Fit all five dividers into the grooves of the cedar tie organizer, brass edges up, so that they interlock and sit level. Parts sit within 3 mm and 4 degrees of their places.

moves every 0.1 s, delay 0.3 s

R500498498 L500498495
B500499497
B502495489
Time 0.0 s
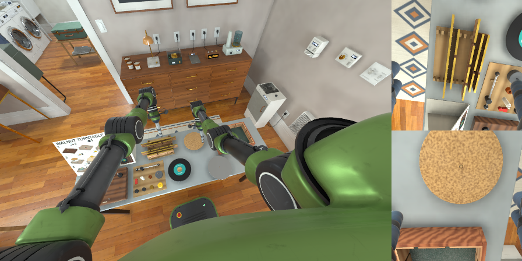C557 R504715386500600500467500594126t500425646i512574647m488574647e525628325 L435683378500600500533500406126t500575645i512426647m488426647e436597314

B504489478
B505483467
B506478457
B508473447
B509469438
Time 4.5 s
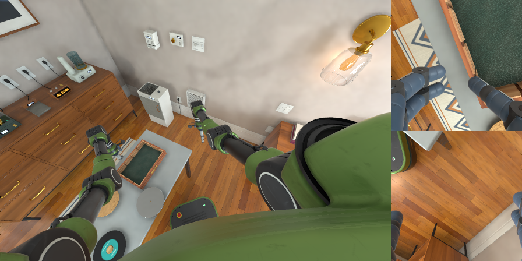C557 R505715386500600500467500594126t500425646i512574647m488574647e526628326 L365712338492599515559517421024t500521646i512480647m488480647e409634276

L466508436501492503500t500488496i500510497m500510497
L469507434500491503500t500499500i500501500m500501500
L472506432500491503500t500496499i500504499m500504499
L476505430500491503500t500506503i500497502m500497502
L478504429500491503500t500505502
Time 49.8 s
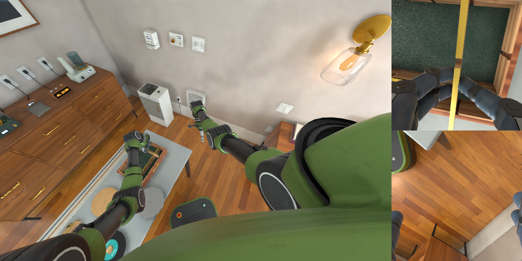C557 R504715386500600500467500594126t500425646i512574647m488574647e525628326 L407720353487598488541516590000t500508644i512491646m488491646e432648262

L500498499503499498500t500482491i500518490m500518491
L499498499505499497500
L499499499505500497500
L500502499
L500504499
L501505499
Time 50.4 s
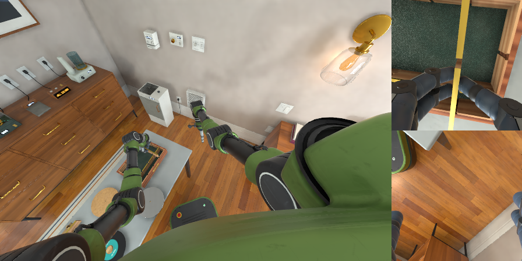C557 R504715386500600500467500594126t500425646i512574647m488574647e525628326 L407720354490599493540511591000t500508644i512492646m488491646e432649260

L500506499
L500506499
L500506499
L501506499
L501506498
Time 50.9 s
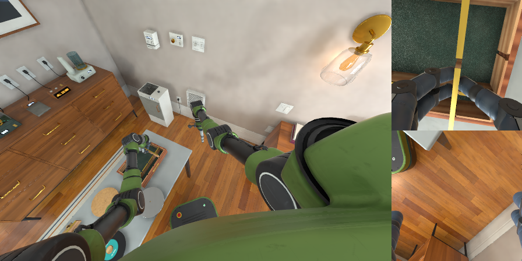C557 R504715386500600500467500594126t500425646i512574647m488574647e525628326 L407722354490599494541509591000t500508644i512492646m488491646e432649260

L501505498500500499500
L501504498
L500503499499500498500
L500503500499500497500
L499503500498500496500
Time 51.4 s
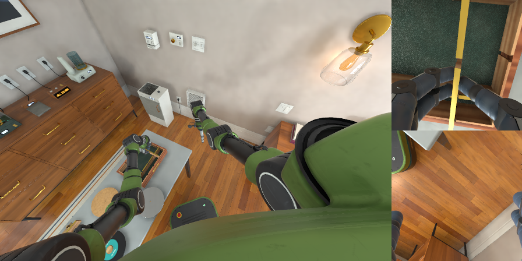C557 R504715386500600500467500594126t500425646i512574647m488574647e525628326 L407725353491599494541509591000t500508644i512491646m488491646e432649260

L499503500498500496500
L499503500
L499504499
L499505499
L499506499
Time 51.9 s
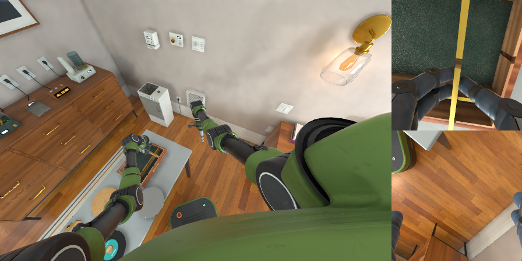C557 R504715386500600500467500594126t500425646i512574647m488574647e525628326 L407727354496600492542509590000t500508644i512491646m488491646e430647263

L500506500
L500506500
L500506499
L500506499
L500506499
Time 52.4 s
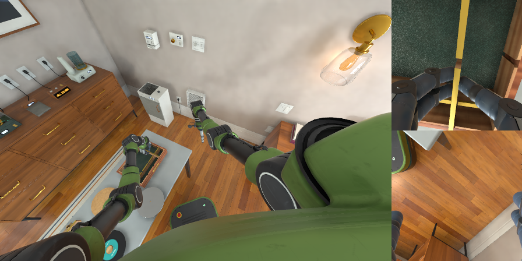C557 R504715386500600500467500594126t500425646i512574647m488574647e525628326 L406730354496600491542509590000t500508644i512491646m488491646e429647265

L500506499
L501506499
L500506499
L500505499
L500505499
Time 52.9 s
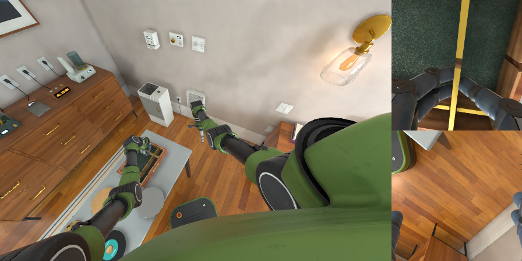C557 R504715386500600500467500594126t500425646i512574647m488574647e525628326 L406733354496600491542509590000t500508644i512491646m488491646e429646266

L500506499
L500506499
hold
hold
hold
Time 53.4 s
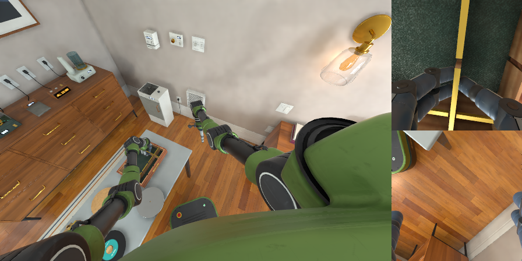C557 R504715386500600500467500594126t500425646i512574647m488574647e525628326 L406736354496600491542509590000t500508644i512491646m488491646e428645267

Lt500487494i500514494m500514493
L501500499t500495498i500505498m500505498
L501499499t500501500i500499500m500499500
L500496498t500502500i500498500m500498500
L499485496500499500500t500503500i500497500m500497500
L496472491500497500500
L488467476499493500500
L479470459498488501500t500502500
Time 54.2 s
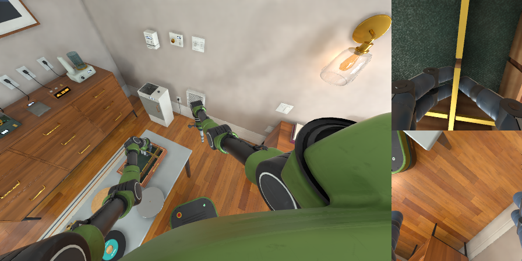C557 R504715386500600500467500594126t500425646i512574647m488574647e525628326 L406735354496600491542509590005t500511645i512489646m488489646e429646266

L471480444496484501500i500499500m500499500
L467488437496482501500t500502500i500499500
L465495433495481501500i500499500
L464499433495480501500t500501500
L464500433495480501500t500501500i500499500m500499500
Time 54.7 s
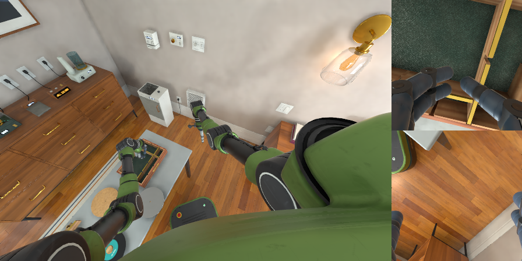C557 R504715386500600500467500594126t500425646i512574647m488574647e525628326 L399724340497599489528511595010t500514645i512487646m488487646e432652250

L464500433496480500500t500501501
L464500432496480500500
L465500432495480500500
L465500432495480500500
L464500432495481500500
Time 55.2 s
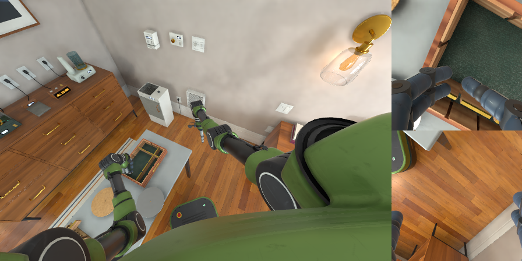C557 R504715386500600500467500594126t500425646i512574647m488574647e525628326 L383723311501599483499517599012t500515645i512486646m488486646e437655234

L464500432495481500500
L463500433495481499500
L464500432495480499500
L464500432495480499500
L464500432495480499500
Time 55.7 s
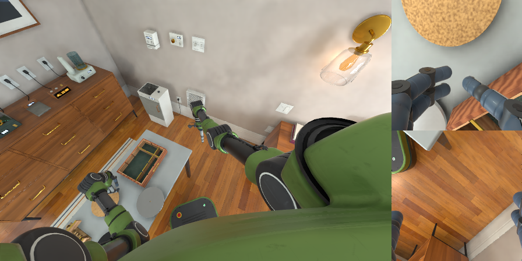C557 R504715386500600500467500594126t500425646i512574647m488574647e525628327 L368723282508597478471523593013t500516646i512486646m488486646e440655229

L464500432496481498500
L463500432496481498500
L463500432496480498500
L463500432496480498500
L464500431496480498500
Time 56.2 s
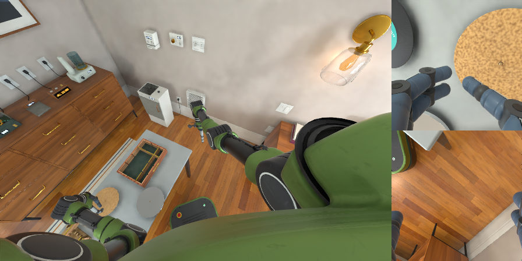C557 R504715386500600500467500594126t500425646i512574647m488574647e525628327 L353723253517596477446529579013t500516646i512486646m488486646e434655229

L464500431496481498500
L464500432497481497500
L466501436497482497500
L469503442498483498500
L476507453498487498500
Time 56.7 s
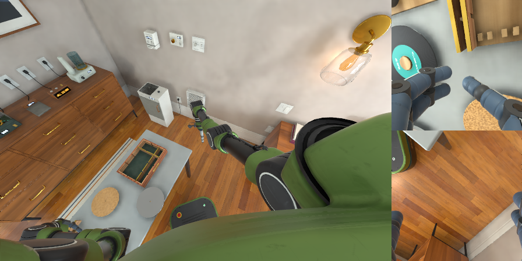C557 R504715386500600500467500594126t500425646i512574647m488574647e525628327 L339724227527594478428535560013t500516646i512486646m488486646e423653227

L483510465498490499500
L491508480
hold
hold
hold
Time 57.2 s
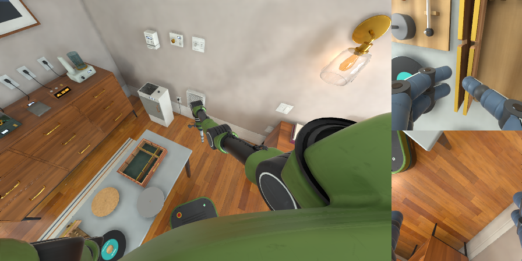C557 R505715387500600500467500594126t500425646i512574647m488574647e526628327 L327726204536592483418539541013t500516646i512486646m488486646e405647221

hold
hold
L501499499
L499504501
L495512504
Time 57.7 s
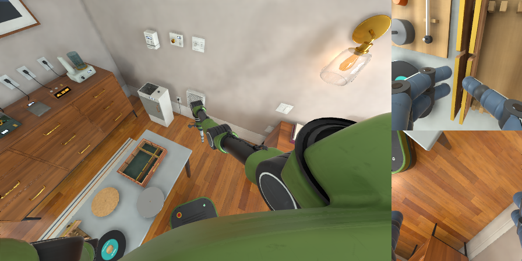C557 R505715386500600500467500594126t500425646i512574647m488574647e526628327 L326727202536592483417540539013t500516646i512486646m488486646e403646220

L493518505
L495519504
L498517502
L499512501
L499508500
L498505500
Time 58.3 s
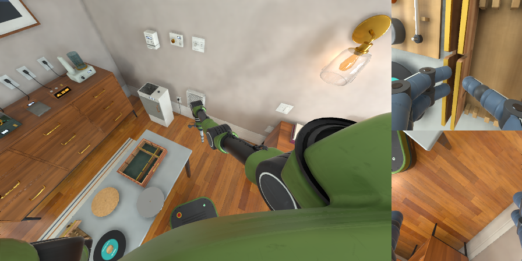C557 R505715386500600500467500594126t500425646i512574647m488574647e526628327 L324734203536592483417540539013t500516646i512486646m488486646e397643219

L498504501
L499502501
Lt500495500i500504500m500504500
L502498499
Lt500495500i500505500m500504500
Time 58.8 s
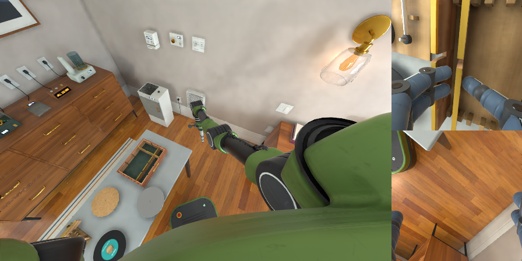C557 R505715386500600500467500594126t500425646i512574647m488574647e526628327 L323737204536592483417540539013t500516646i512486646m488486646e394641219

Lt500494500i500505500m500504500
L502499499t500499500i500505500m500504500
Lt500498499i500501499m500501500
Lt500490495i500507496m500506497
Lt500481490i500513494m500512494
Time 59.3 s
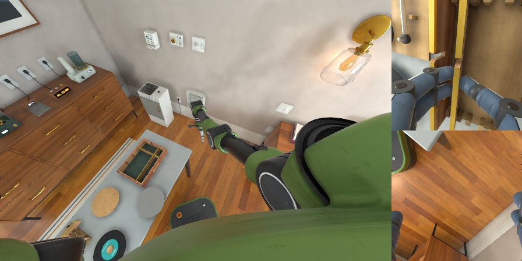C557 R505715386500600500467500594126t500425646i512574647m488574647e526628327 L323737204536592483417540540004t500510646i512490647m488489646e395642219

Lt500477487i500518492m500517492
hold
hold
Li500517492
L502498499
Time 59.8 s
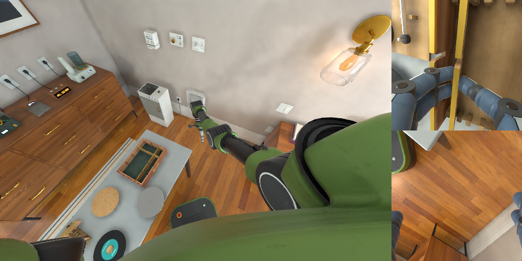C557 R505715386500600500467500594126t500425646i512574647m488574647e526628327 L323737204536592483417540539000t500508645i512491646m488491646e395642219

hold
hold
L502499500
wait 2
L501484499
L502468500
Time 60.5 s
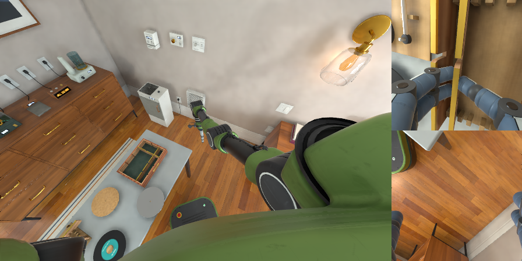C557 R505715386500600500467500594126t500425646i512574647m488574647e526628327 L323737204536592483417540539000t500508645i512491646m488491646e395642219

L506452507500502501500
L512447517500506501500
L522455535500512501500
L531469551501517502500
L538485562501521502500
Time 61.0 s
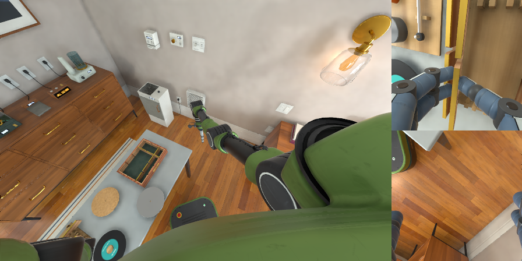C557 R505715387500600500467500594126t500425646i512574647m488574647e526628327 L324726205535592483417539540000t500508645i512491646m488491646e401645220

L541493566502522503500t500480489i500518491m500517491
L542497567502523502500
L542499567502523503500
L541499567502523502500
L541500567503523502500
